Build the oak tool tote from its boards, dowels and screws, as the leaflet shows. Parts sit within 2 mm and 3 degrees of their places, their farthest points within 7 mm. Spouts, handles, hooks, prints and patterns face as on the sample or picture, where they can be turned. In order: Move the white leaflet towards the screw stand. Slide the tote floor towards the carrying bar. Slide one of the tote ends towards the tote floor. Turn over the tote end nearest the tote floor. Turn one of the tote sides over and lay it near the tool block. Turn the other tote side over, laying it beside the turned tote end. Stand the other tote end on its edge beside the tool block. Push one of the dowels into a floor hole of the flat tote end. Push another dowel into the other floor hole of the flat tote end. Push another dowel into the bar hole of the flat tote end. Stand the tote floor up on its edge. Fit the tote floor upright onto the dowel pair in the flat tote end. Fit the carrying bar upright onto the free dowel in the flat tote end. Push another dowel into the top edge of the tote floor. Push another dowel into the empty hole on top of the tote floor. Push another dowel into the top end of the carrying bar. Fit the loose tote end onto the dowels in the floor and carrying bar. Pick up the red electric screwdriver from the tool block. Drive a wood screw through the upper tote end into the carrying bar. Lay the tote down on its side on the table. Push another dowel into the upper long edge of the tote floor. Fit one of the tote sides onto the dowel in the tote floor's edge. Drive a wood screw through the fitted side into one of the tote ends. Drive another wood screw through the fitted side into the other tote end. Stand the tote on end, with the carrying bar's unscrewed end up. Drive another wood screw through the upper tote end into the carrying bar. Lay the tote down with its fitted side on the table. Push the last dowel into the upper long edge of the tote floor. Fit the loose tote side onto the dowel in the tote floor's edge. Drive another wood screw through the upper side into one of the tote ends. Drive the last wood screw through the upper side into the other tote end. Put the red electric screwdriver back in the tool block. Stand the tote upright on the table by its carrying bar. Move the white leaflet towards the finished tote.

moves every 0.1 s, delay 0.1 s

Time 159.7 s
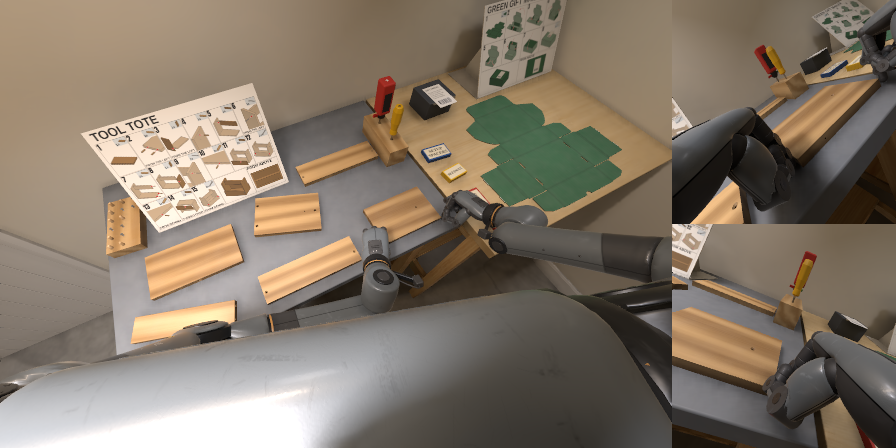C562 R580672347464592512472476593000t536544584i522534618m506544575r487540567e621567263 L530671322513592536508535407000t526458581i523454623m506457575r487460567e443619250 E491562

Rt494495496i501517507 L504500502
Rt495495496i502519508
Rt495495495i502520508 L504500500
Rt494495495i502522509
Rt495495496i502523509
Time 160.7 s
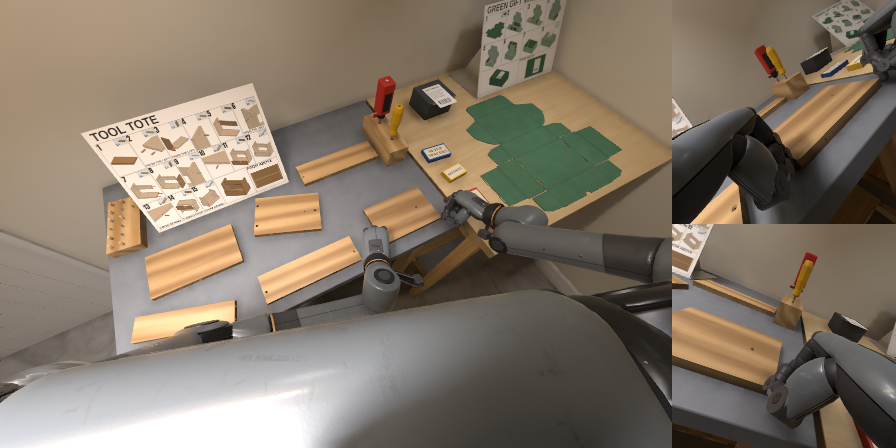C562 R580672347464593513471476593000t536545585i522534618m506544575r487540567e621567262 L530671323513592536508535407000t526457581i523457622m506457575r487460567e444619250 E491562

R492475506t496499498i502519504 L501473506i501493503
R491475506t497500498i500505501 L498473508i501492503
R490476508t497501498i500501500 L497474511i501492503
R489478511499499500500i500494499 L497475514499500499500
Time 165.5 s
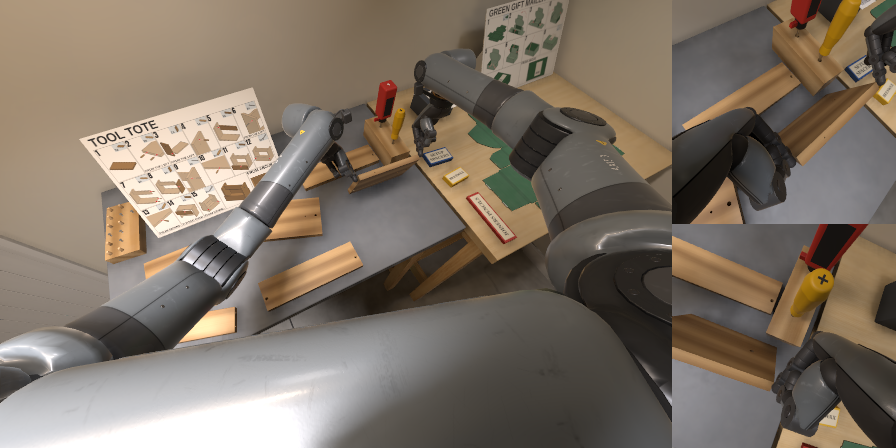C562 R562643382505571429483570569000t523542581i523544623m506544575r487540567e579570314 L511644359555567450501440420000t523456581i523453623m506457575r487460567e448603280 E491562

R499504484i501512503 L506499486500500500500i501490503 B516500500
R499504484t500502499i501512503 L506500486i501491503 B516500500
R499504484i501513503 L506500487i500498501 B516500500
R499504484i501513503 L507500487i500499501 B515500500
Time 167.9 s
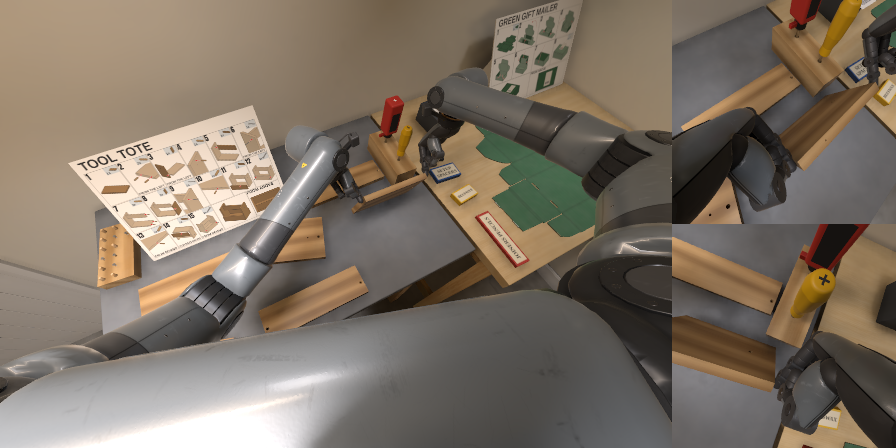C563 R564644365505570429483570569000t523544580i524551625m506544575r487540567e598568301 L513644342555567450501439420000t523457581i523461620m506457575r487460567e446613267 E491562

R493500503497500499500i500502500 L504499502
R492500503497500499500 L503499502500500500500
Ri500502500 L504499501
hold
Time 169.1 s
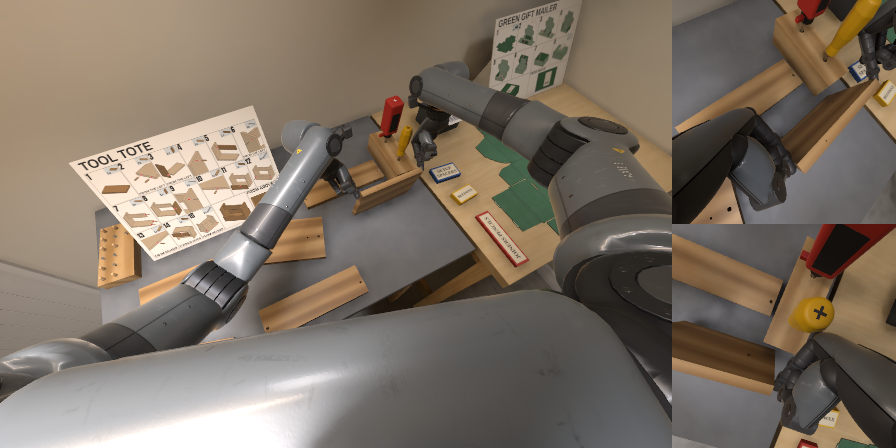C562 R561645370509558419488581557000t523544581i524547624m506544575r487540567e581571312 L512646346557559443497431427000t523456581i523464617m506457575r487460567e447609273 E491562

R494504506495499498500 L501502507495500498500
Ri501506501 L503500503498499499500
hold
R498501498500500500500
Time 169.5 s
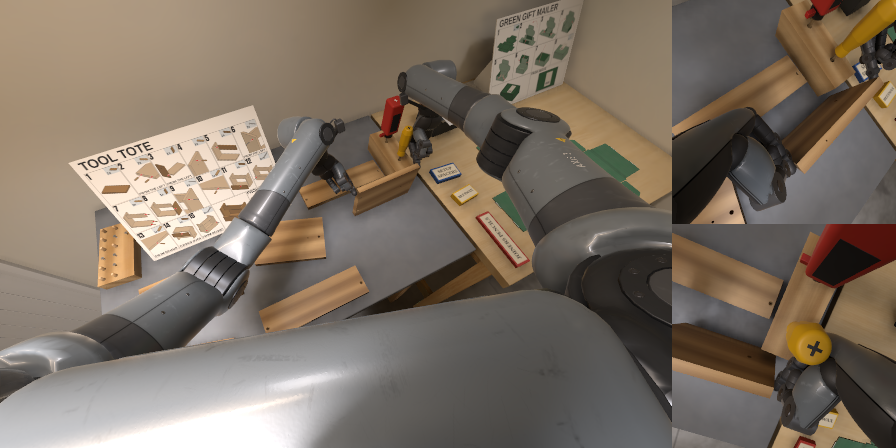C563 R560646373512552415491585551000t523544581i524548624m506544575r487540567e566572317 L510647349559552438495426433000t523456581i523464618m506457575r487460567e448606276 E491562

Ri501506501 Li500494504
hold
R498502502 L500500500
R503502504i501506501 L496500498i500494503e493502498
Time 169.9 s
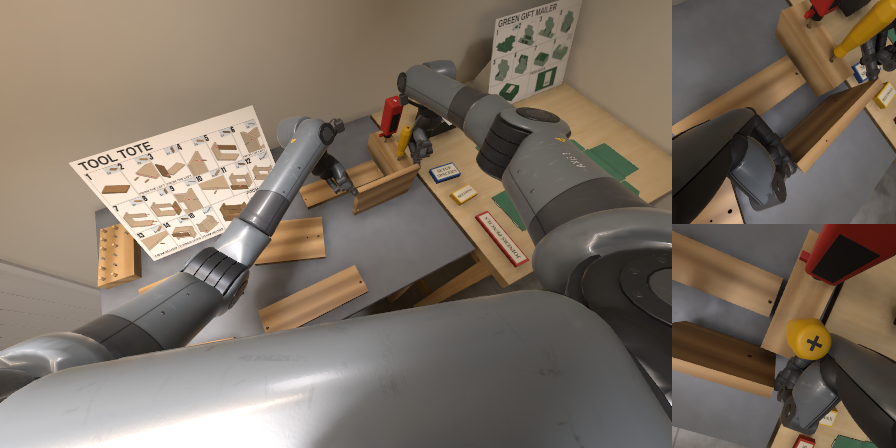C562 R559646373512552416492585552000t523544581i524548624m506544575r487540567e566572317 L510647349560552439495426433000t523457581i523463619m506457575r487460567e448606277 E491562

R508498504i501507501 L494496496e487502498
R509490504i500503501 L492490496i500498501e483501500
R507483503i500499500 L493483497i500497502e482499502
R504478502i500497499 L495478498e482496505
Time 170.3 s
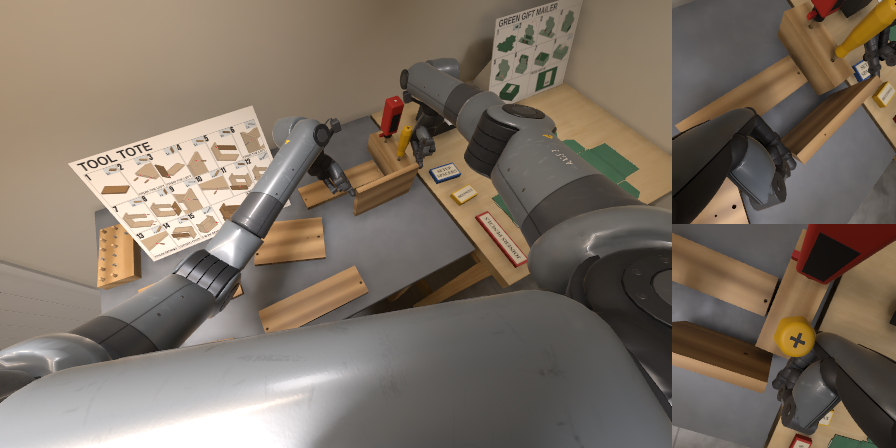C563 R562645374512552415491585551000t523544580i524551625m506544575r487540567e562571318 L508645347560552439495426433000t523456581i523457622m506457575r487460567e443607276 E491562

R503481501i500496499 L498481498i500498501e486495505
R502490500 L499490499
hold
hold
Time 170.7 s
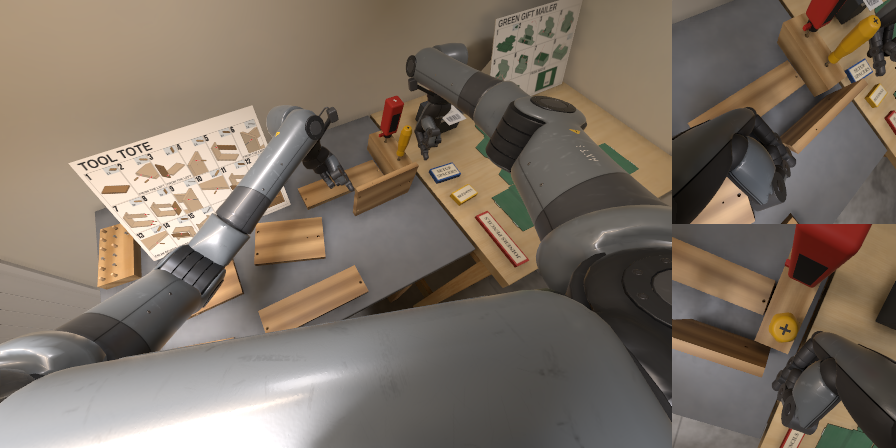C562 R563638375512552416491585552000t523544580i524548624m506544575r487540567e568568318 L507638347560552439495426433000t523456581i524452624m506457575r487460567e437605278 E491562

hold
hold
hold
hold
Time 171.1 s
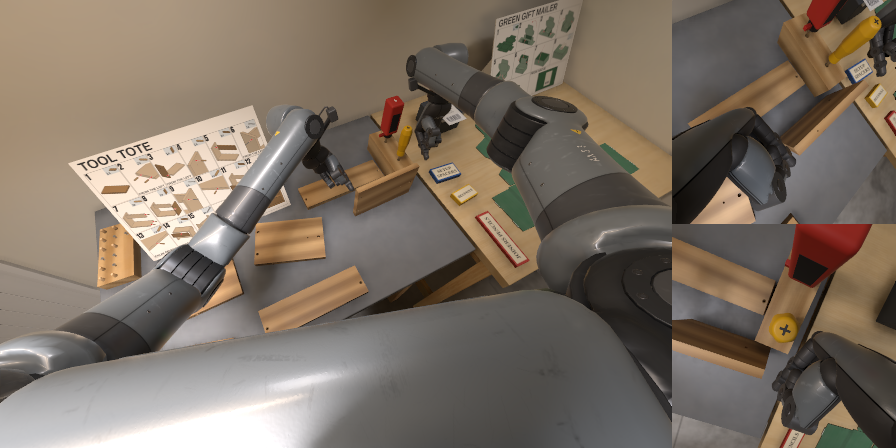C563 R563638375512552415491585551000t523544580i524547624m506544575r487540567e568568318 L507638347560552439495426433000t523456581i524452624m506457575r487460567e438605277 E491562

L492489497e486498501
L485479494e472495502
L483476493e470493502
L485479493e479495500
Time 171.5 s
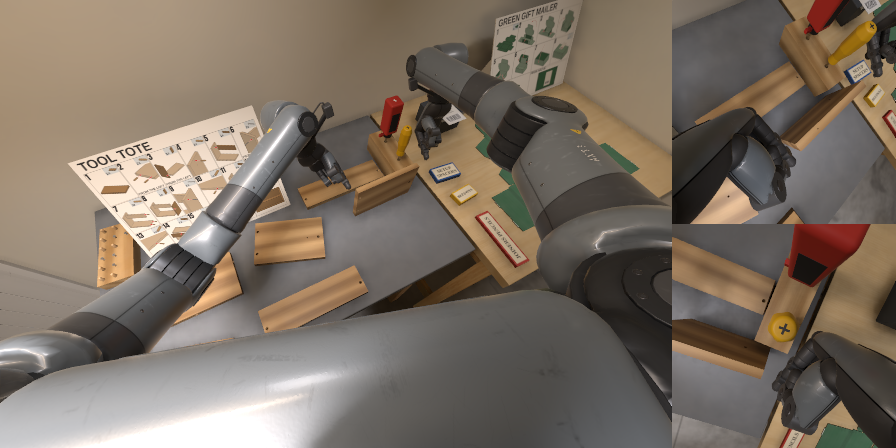C563 R563638375512552415491585551000t523544580i524547624m506544575r487540567e568568318 L503633346560552439495426433000t523456581i524452624m506457575r487460567e431604278 E491562

L491487496
L498496498
hold
hold
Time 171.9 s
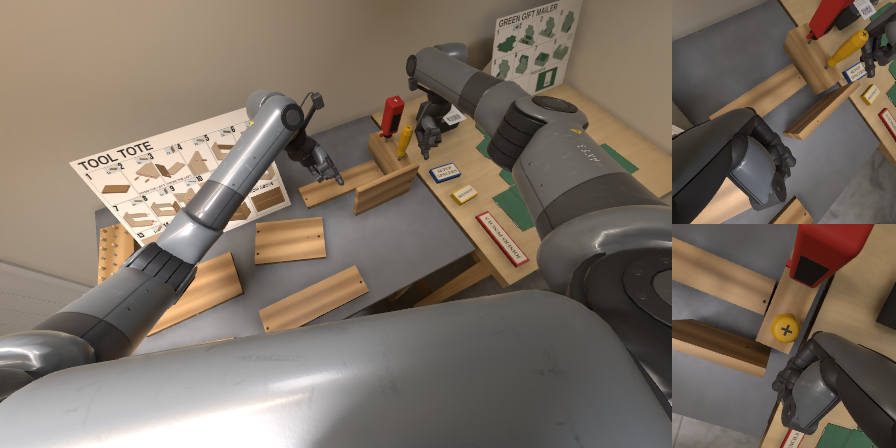C562 R563638375512552415491585551000t523544580i524547624m506544575r487540567e569568318 L500628344560552439495426433000t523456581i524452624m506457575r487460567e426603278 E491562

hold
Lt500499503i500497501
Lt499502519i502482504
Lt496521538i503461504
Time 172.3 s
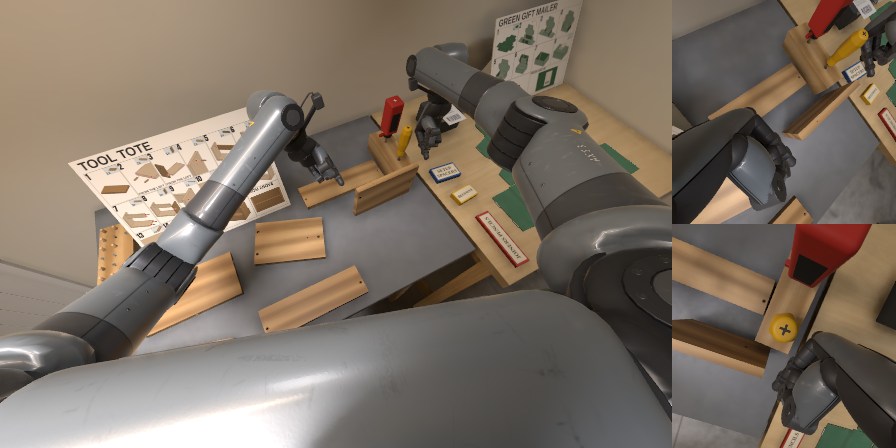C563 R563638375512552415491585551000t523544580i524547624m506544575r487540567e568568318 L500628344560552438495426433000t523456581i524451624m506457575r487460567e426603278 E491562

Lt495545538i505452499
Lt495552520i504461496
Lt498535504i502477495
Lt499516498i501490497
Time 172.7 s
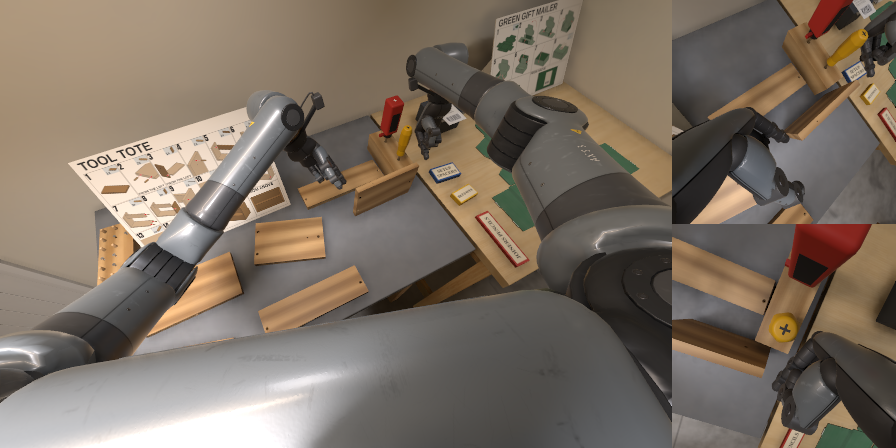C563 R563638375512552415491585551000t523544580i524547624m506544575r487540567e568568318 L500628344560552438495426433048t518495624i528405627m506457575r487460567e426603278 E491562

Lt500507499
Lt500503499
L499500500t500494501i500505501
R501497501 L489502497503502501500t500488501i499511501
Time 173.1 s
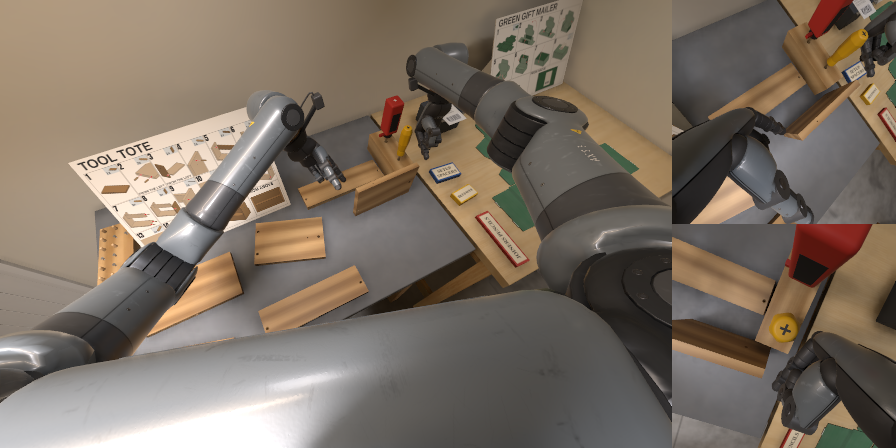C562 R563638375512552415491585551000t523544580i524547624m506544575r487540567e568568318 L500628344560552438495426433070t517512622i529395624m506457575r487460567e426603278 E491562

R503494502 L474505492506504501500t500485499i499515499
R503494501 L461507487508506502500t500487493i499512495
L453508485509508503500t500486487i499512489
L449509484510509503500t500488487i499512486
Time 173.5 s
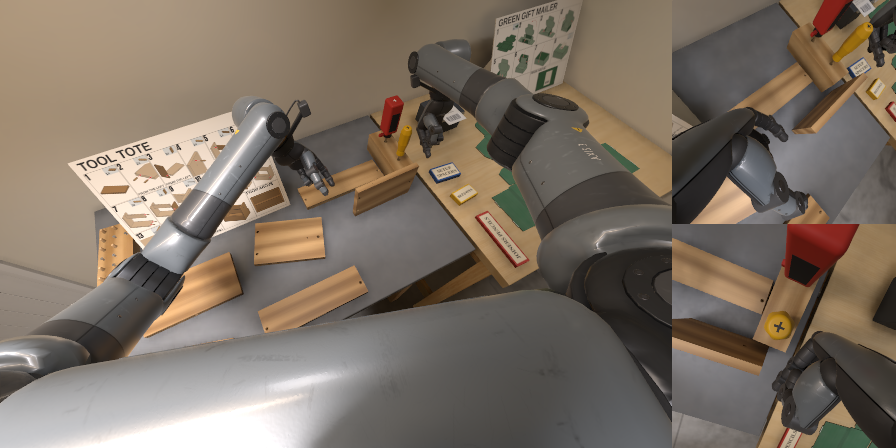C563 R564636376512552415491585551000t523544580i524547624m506544575r487540567e568567318 L490630341555557440493431428045t517496621i527412623m506457575r487460567e419605272 E491562

L449510484511508503500t500489491i499511490
L450510483511508503500t500490496i499510495
L450510483510509503500t500490499i499509499
L449510483510509503500t500492500
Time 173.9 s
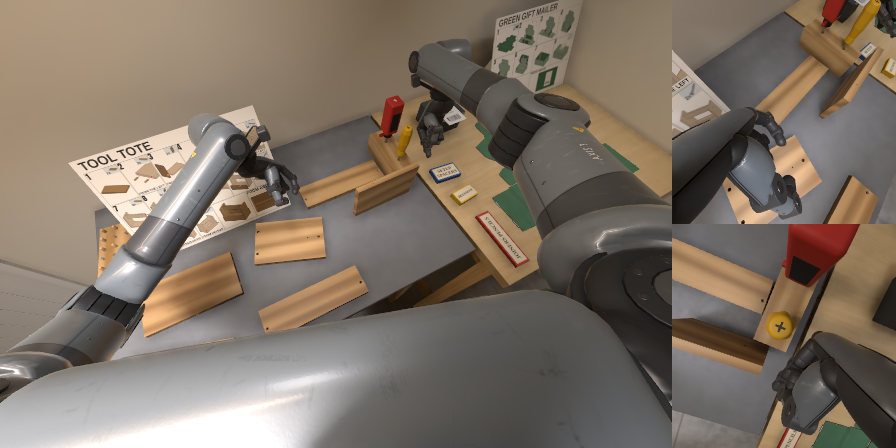C563 R564636376512552415491585551000t523544580i524547624m506544575r487540567e569567318 L468635334545569444486443419023t517481608i526427609m506457575r487460567e406606260 E491562

L449510483510509503500t501494498i500507497m500500498r500500498
L449510483510508504500t500503500i500503500m500500499r500501500
L450510483510508503500t500502500i500503501r500500501
L450510483511509503500t500500501m500500501r500500501
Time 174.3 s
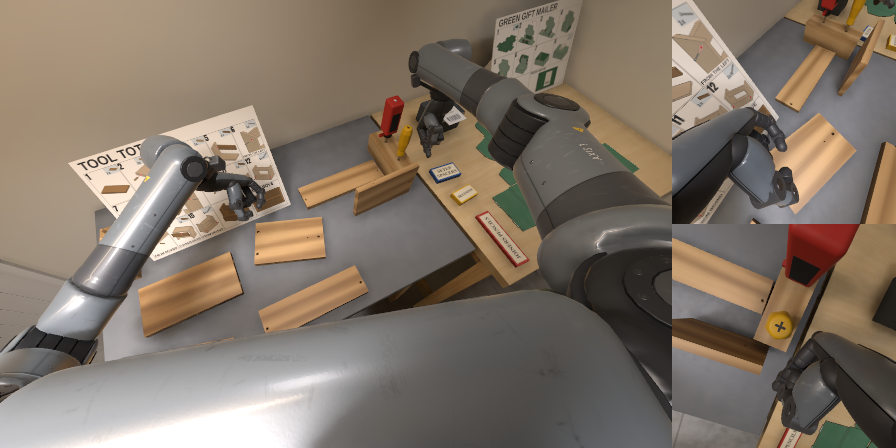C562 R564636376512552415491585551000t523544580i524547624m506544575r487540567e569567318 L446639327535580450478456413011t518473607i526435608m506456574r487460566e395603245 E491562

L449511483511509503500t500497500
L449510483510508503500t500497499i500502499
L448510483510508504500t500490496i499510495m500500498r500500498
L449511482511508504500t500498500i500499500m500499500r500500499
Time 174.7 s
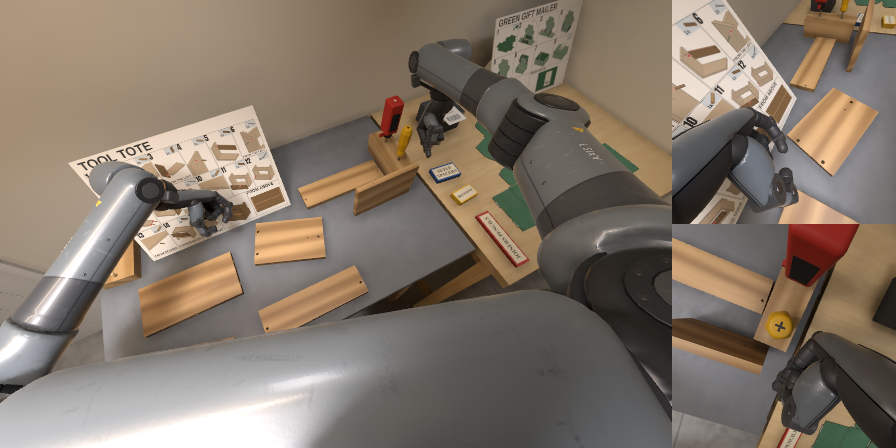C562 R564636376512552415491585551000t523544580i524547624m506544575r487540567e568567318 L424644321526588460469469410010t518473608i525437609m506457575r487460567e388598230 E491562

L450511482511509503500i500497501r500500501
R500500500 L449510482510509503500m500500501r500500501
L449510482510508504500
L449511482511508504500
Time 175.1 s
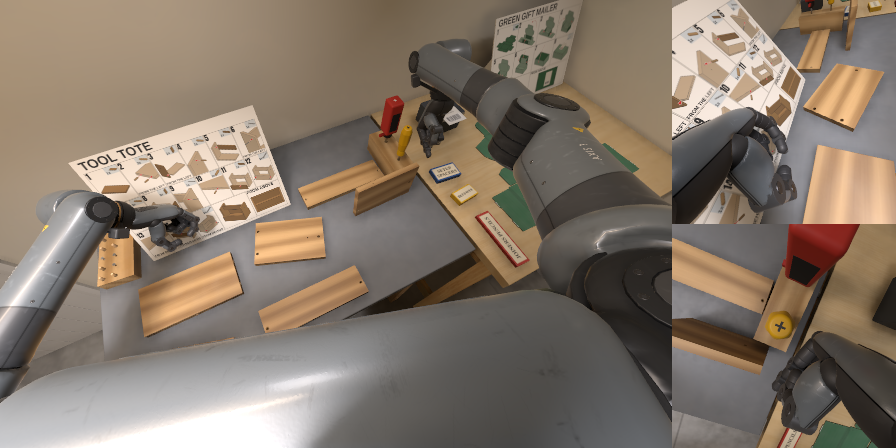C562 R564636376512552415491585551000t523544580i524547624m506544575r487540567e568567318 L402649314517595472458481411007t518470607i525437608m506456575r487460567e385593218 E491562

L449511482511509503500
L450511482510509503500
L449511482511508504500
L450511483511508504500
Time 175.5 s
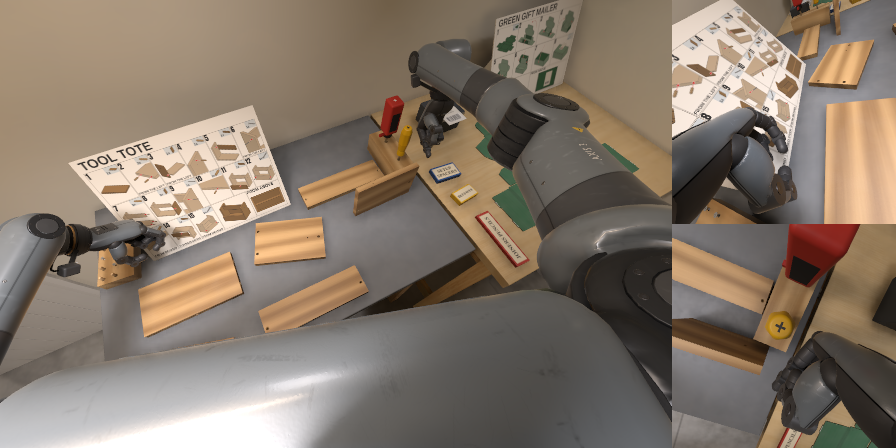C562 R564636376512552415491585551000t523544580i524547624m506544575r487540567e568567318 L380654307510599486448493415008t518471607i525437608m506456575r487460567e384590211 E491562

L452511483510508503500
L460509486508507503500
L469507489507506503500
L482504494
